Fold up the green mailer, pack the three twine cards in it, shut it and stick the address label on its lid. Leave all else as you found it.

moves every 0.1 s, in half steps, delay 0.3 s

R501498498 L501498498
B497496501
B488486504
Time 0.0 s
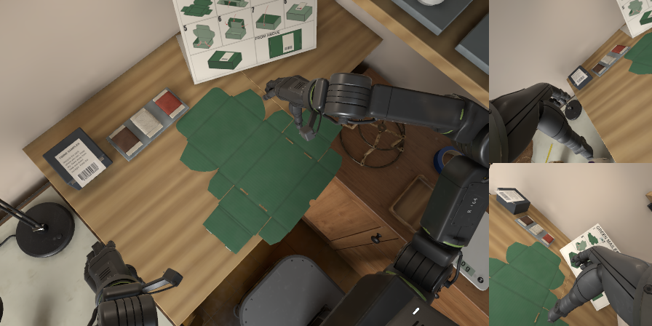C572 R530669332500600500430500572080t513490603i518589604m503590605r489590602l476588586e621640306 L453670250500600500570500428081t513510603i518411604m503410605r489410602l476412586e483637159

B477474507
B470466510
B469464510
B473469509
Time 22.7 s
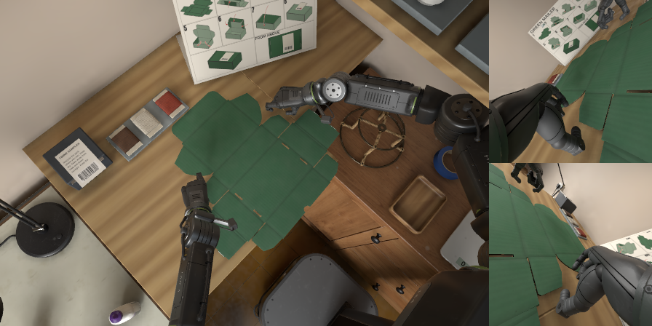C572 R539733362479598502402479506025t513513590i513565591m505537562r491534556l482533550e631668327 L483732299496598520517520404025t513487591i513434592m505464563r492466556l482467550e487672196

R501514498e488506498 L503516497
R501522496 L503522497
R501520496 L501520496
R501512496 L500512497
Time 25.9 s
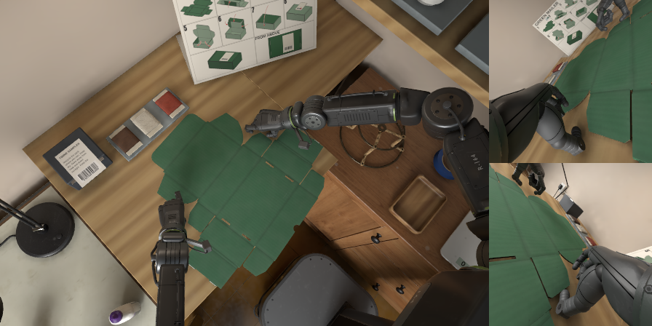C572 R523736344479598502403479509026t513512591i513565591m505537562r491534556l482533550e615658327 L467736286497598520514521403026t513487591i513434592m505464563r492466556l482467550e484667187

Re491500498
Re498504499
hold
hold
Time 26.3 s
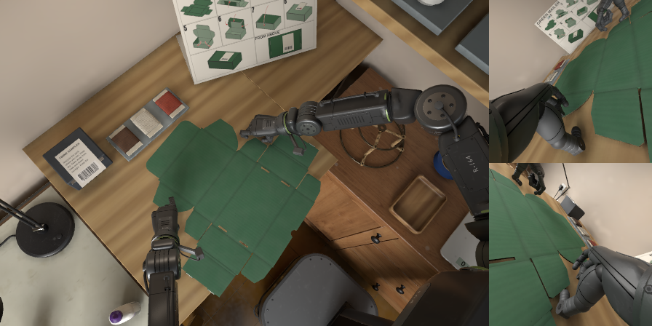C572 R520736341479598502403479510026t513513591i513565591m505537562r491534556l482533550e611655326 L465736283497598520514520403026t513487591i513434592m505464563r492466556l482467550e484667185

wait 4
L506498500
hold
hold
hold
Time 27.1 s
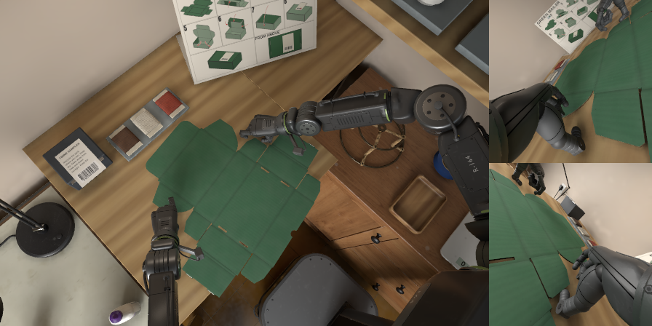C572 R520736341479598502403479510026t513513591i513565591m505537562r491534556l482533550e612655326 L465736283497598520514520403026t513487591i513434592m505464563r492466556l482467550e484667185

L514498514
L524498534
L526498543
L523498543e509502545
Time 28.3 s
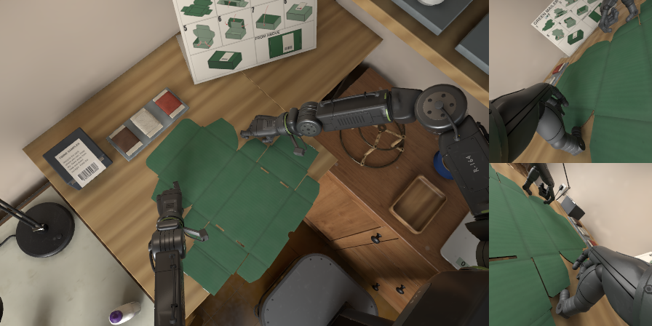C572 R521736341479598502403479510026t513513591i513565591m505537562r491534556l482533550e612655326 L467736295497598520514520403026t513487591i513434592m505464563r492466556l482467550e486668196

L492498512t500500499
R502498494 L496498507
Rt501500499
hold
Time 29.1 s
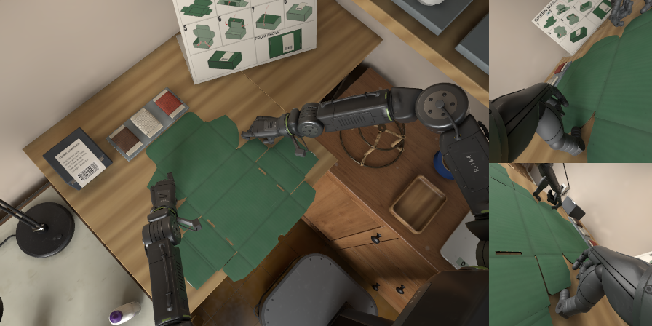C572 R521736340479598502403479510025t514513590i513565591m505537562r491534556l482533550e612654326 L463736300497598520514520403026t513487590i513434592m505464563r492466556l482467550e489673202

Re500508500
Re509516502 Lt499500500e503504505
Rt499500500e519528503
Re529542503
R504498495e534556503
Re540566500
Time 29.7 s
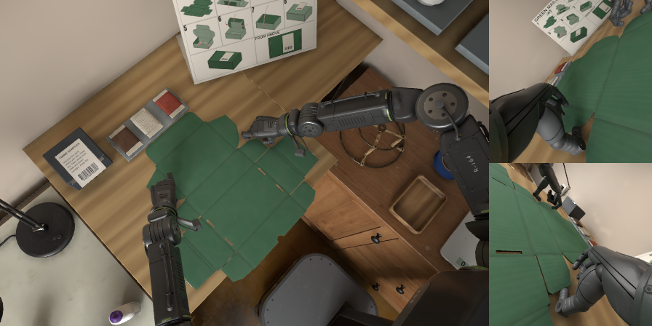C572 R521736340479598502403479509025t514513590i513565591m505537562r491534556l482533550e612654326 L463736300497598520514520403026t514488590i513434592m505464563r492466556l482467550e489673202

Re538572495
R501498496e528572492
Re523568488
R501498498
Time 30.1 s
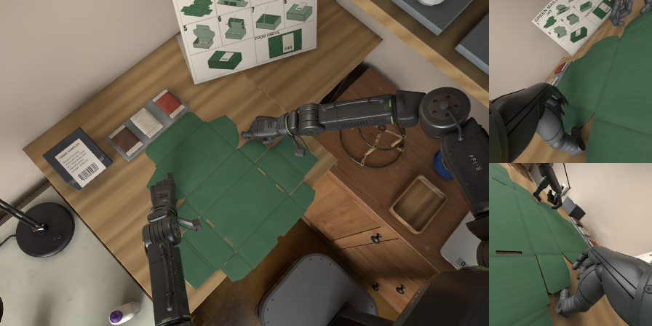C572 R521736340480598502403479509025t513513590i513565591m505537562r491534556l482533550e619665327 L463736300497598520514520403026t513488590i513434592m505464563r492466556l482467550e489672202

hold
hold
hold
L495490462
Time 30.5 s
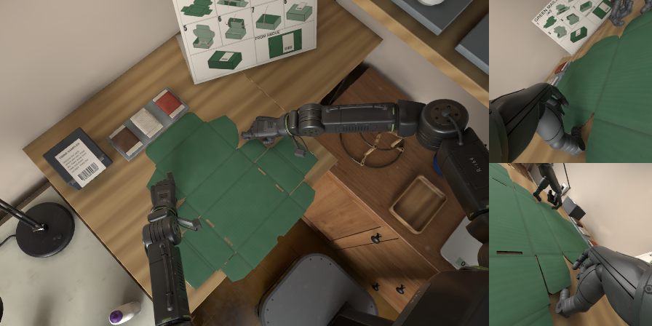C572 R522736340480598502403480510025t513513590i513565591m505537562r491534556l482533550e622673325 L463736300497598520514520403026t513488590i513434592m505464563r492466556l482467550e489673202

L491484427500498500500
R500498503 L496484400e467464406
R499496507 L510494396
R498500509 L519508422
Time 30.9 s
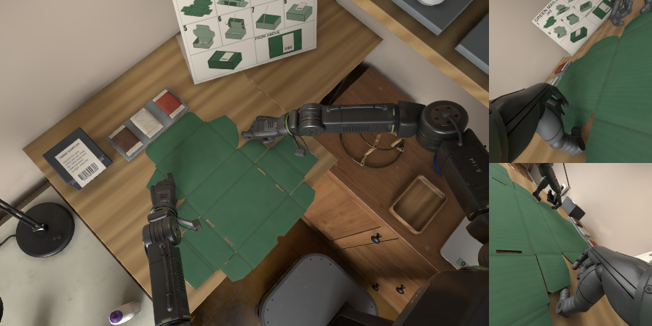C572 R522736340479598502403479510025t513513590i513565591m505537562r491534556l482533550e623673325 L462736297496598520514520403026t513488590i513434592m505464563r492466556l482467550e487671197

R499506504 L523518457
R495508493 L523516491
R489504485 L523508509
R489504482 L518502513t502500500
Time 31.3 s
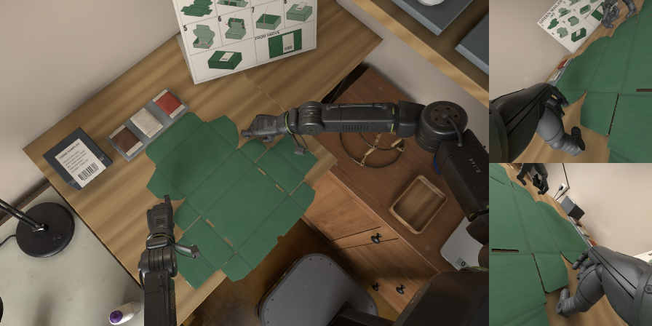C572 R521736341479598502403479509025t513513590i513565591m505537562r491534556l482533550e622674325 L463735282496598521515521403026t513488590i513434592m505464563r492466556l482467550e483667184

R492502488 L512500508
R496492492t502499501 L507490504
R495480493 L507478504t504499500
R492464491t504500500 L511462509
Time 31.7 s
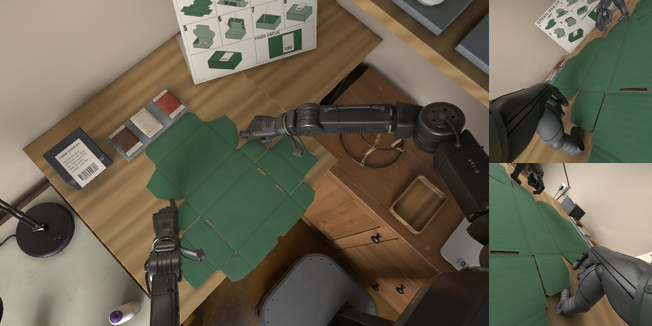C572 R520737340479598502403479510025t512514590i513565591m505537562r491534556l482533550e620674325 L466737283496598520515520403026t512487590i513434592m505464563r492466556l482467550e484667185

R490452484t505501499 L517452511
R482446474t506501499 L524448518e498474509
R475450468t507502499 L529450527t506498500e500476516
R466456460t508502499 L537456537e501482530
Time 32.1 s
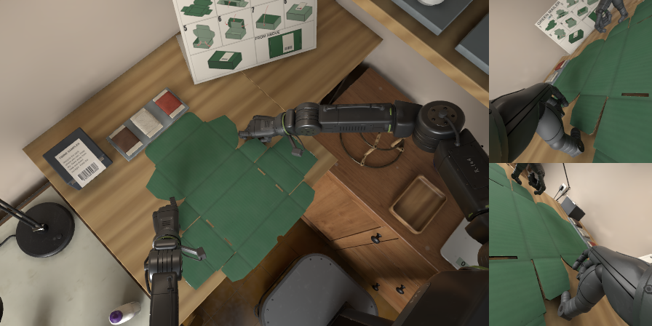C572 R519733340480598502403480509027t510511591i513565591m505537562r491534556l482533550e621672325 L466733283496598520515520403027t511488591i513434592m505464563r492466556l482467550e483665184

R459466452t509502499 L543466545t507498500e504490532
R453480447t510501500 L548480549t508498500e506498542
R450494447 L548494551e509506545
R452508446t508497501 L548506551t506500500e512516544
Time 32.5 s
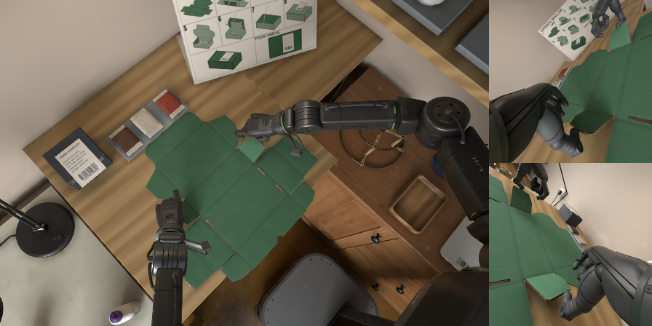C572 R515724335479598502403479509025t510514590i513565591m505537562r491534556l482533550e618669326 L471724288496598520514520403026t510487590i513434592m505464563r492466556l482467550e483660187

R456516450502500501500 L546516547t503502501e514520546
R461520454t501496501 L543522542t501503501e515524541
R468524460t500497501 L537526534t499504501e515524541
R481536473t497498500 L526538519t498503501e514530530
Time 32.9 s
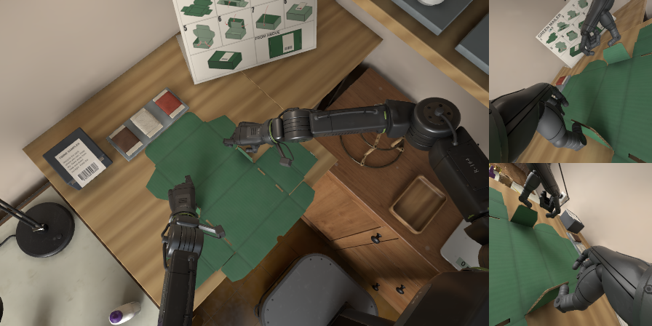C572 R508722328480598502402480509022t519516590i513565591m505537562r491534556l482533550e612669324 L478722295497598520514520403022t518483590i513434592m505464563r492466556l482467550e484661193

R493548486t498499500 L512548508t497503500e513532519
R501550496t497500500 L506550500t496502500e511532512
R503542497t496500500 L501542498e509526508
R503526500t496501500 L503526497e506518505
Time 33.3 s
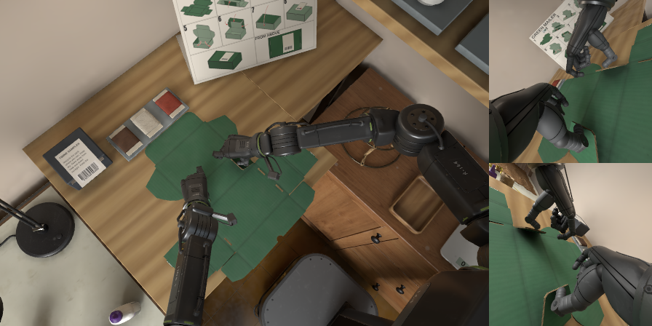C572 R501728321479598502403479509027t518512591i513565591m505537562r491534556l482533550e606674321 L484728302497598520515520403025t517487591i513434592m505464563r492466556l482467550e487666200

Rt496501500 Lt499500500e503508505
hold
R501504498
hold
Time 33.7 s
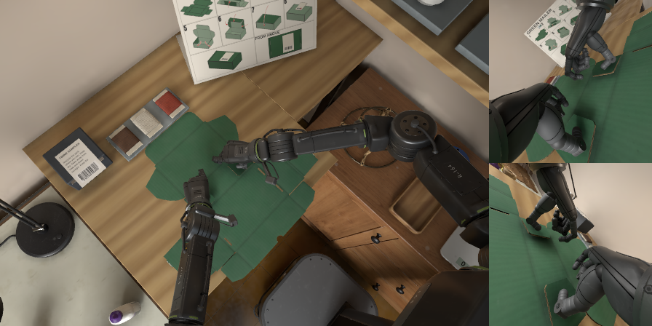C572 R501734321479598502403479509026t515512590i513565591m505537562r491534556l482533550e605676320 L484734302497598520515520403027t514488591i513434592m505464563r492466556l482467550e488670200

Lt501500500
hold
Lt502499500
hold
R518488497 L506486484
R549460489 L513456454
R584444482t499500500 L520442417
R613450475 L528450387
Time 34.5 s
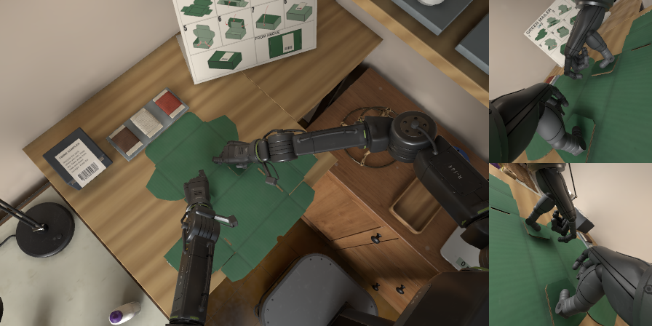C572 R501734320479598502403479509025t513513590i513565591m505537562r491534556l482533550e606676320 L484734302497598520515520403026t515487590i513434592m505464563r492466556l482467550e488669200

R630470474t501500500 L531472371t499500500
R633486476t501500500 L532488367t498500500e492490380
R630498479 L530498368
R630506479 L531506371
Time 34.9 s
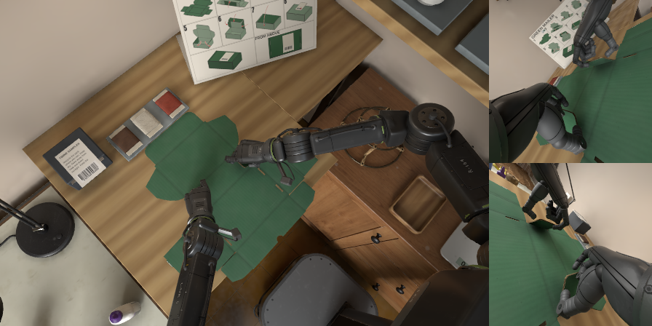C572 R513728319479598503403479509025t512513590i513565591m505537562r491534556l482533550e618674324 L487727291496598520515521403025t515487590i513434592m505464563r492466556l482467550e484667187

R627522477 L531522374
R624542474 L531544380
R598554478 L526556404
R559554487 L518556442
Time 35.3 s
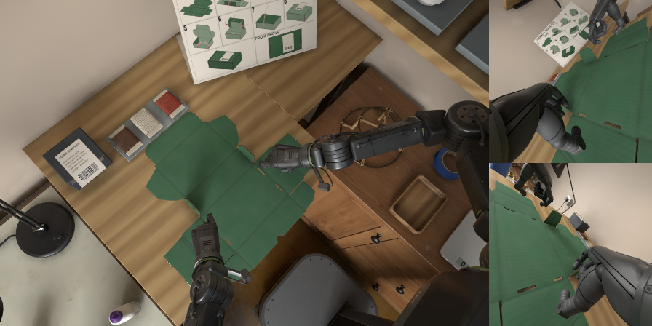C572 R535726315479598503403478509025t513513590i513565591m505537562r491534556l482533550e640673325 L492726268496598521515521403025t514487590i513434592m505464563r492466556l482467550e484666166

R519542490 L511542481
R493524486e486510501 L512524508
R486510486 L514510514
R490504487 L512502510
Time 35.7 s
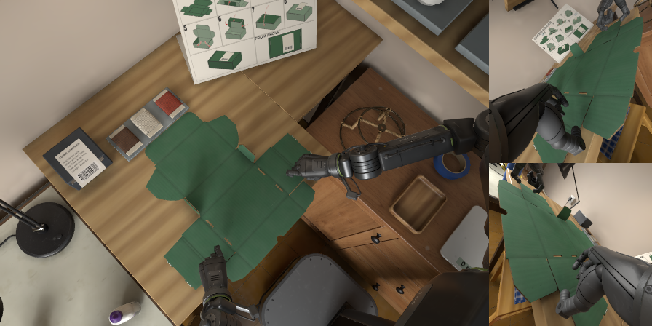C572 R553735311479598503403478509025t513513590i513565591m505537562r491534556l482533550e655675322 L496735251496598520515521403025t514487590i513434592m505464563r492466556l482467550e488670151

R496498492 L507496504
R497486495t504500500 L505484504
R494472492 L508470506t503500500
R492458488t506501500 L511456509t504499500
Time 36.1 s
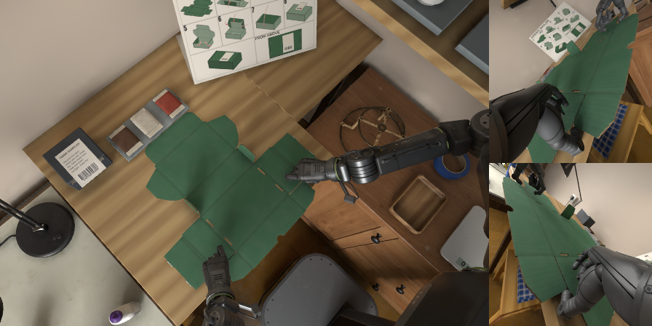C572 R552737309479598503403479509025t510513590i513565591m505537562r491534556l482533550e653675322 L498737252496598520515520403026t511487590i513434592m505464563r492466556l482467550e488671153

R486450480 L520450514
R479448472t507502499 L526448522t506498500
R470452464t508502499 L534454531t508498499
R462460458t509502499 L540460539t509498499e487496544
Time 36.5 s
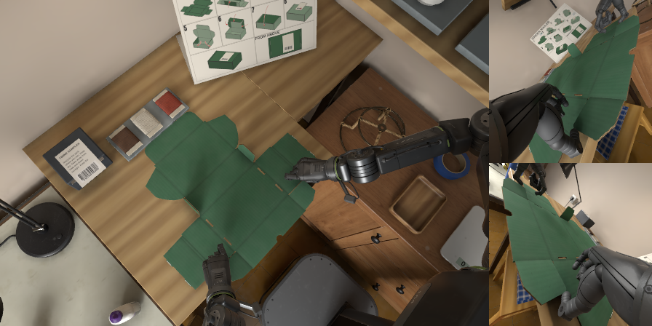C572 R551732309479598503403479509027t510512591i513565591m505537562r491534556l482533550e653673323 L498732253496598520514520403027t509488591i513434592m505464563r492466556l482467550e487669153

R455472451t510502500 L545472546t510498500e486502554
R450486447t510501500 L548486551t510499500
R450500447t509499501 L548500551t509501501
R453512450 L548510549
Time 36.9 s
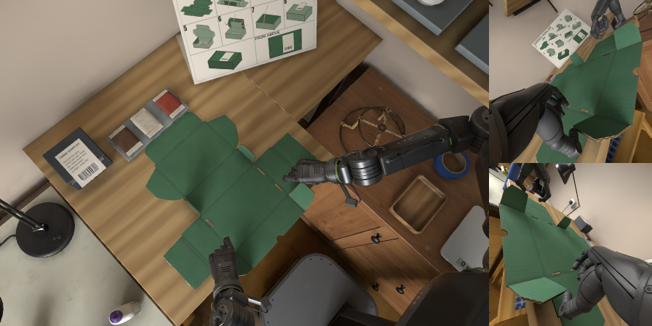C572 R546723303479598503403479509024t510514590i513565591m505537562r491534556l482533550e647673324 L504723258496598520514520403024t510486590i513434592m505464563r492466556l482467550e485667159

R459518452t503495501 L545518543t503504501
R465520455t501497501e448528493 L541520538t501504501
R474530465t498497500 L532530527t500503501
R487544481t497498500 L518544513t499503500
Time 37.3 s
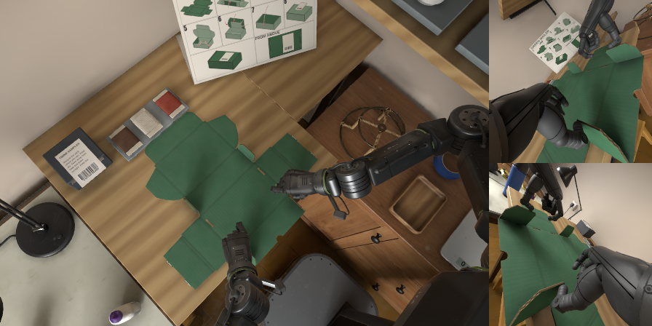C572 R537723295480598502402480509024t520515590i513565591m505537562r491534556l482533550e636678324 L511723267497598519515520403023t520485590i513434592m505464563r492466556l482467550e484671170

R498552493t498499500 L507552504t498502500
R501548498t497500500 L501548498t497501500
R501534498t497500500 L501534498t494500500
Rt497500500 Lt494499500
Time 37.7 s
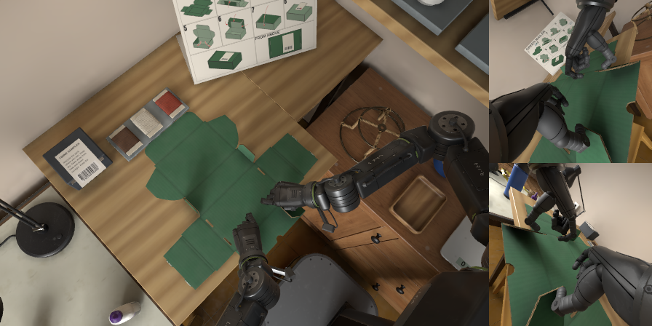C572 R533728290479598503403479509026t518512590i513565591m505537562r491534556l482533550e631682323 L516728272497598520515520403026t520488591i513434592m505464563r492466556l482467550e485675175

Rt498500500 Lt495499500
R503504500t498500500
hold
hold
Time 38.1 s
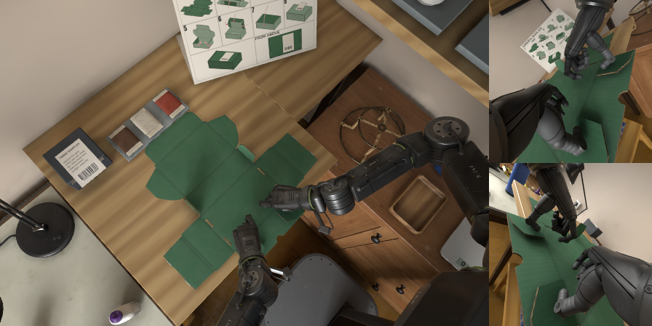C572 R533734290479598502403479509026t515512590i513565591m505537562r491534556l482533550e632685321 L516734272497598520515520403026t514488590i513434592m505464563r492466556l482467550e487679175

R500452506 L500462500500502500500e490472502
R503406515 L499430502499506502500e483448504
R507388551t500500501 L499432510493522502500
R516408590 L500462518485538503500t501500500
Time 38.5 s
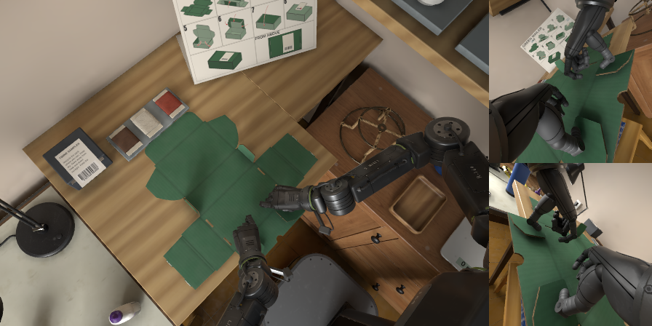C572 R533733290480598502403479509026t514513590i513565591m505537562r491534556l482533550e632685322 L516733272497598520515520403026t512487590i513434592m505464563r492466556l482467550e486679175

R524436623t500501500 L496488539479550503500
R533456641 L492498559479554503500
R548476641 L487502578479556503500
R564494635 L486502585480552504500
